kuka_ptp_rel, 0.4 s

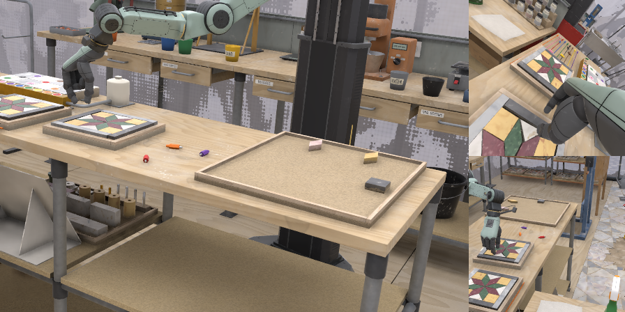R joints 18 52 43 -22 -79 57, 774 -291 88, -3 16 -99, 27 -95 -17, 14, tips 19 33 149, 20 80 150, 8 52 90, -13 48 79. Torso joints 714. Base. Camera 1836 1290 535, -71 -63 -31, -68 73 8

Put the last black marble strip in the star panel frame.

PTP_REL {A1 -2.86, A2 -8.58, A3 19.38, A4 1.88, A5 -6.95, A6 -10.61}
GRIP(37.6)
SET_thumb({thumb_x -0.1, thumb_y -13.5, thumb_z 0.1})
SET_index({index_x -0.8, index_y 14.5, index_z 0.1})
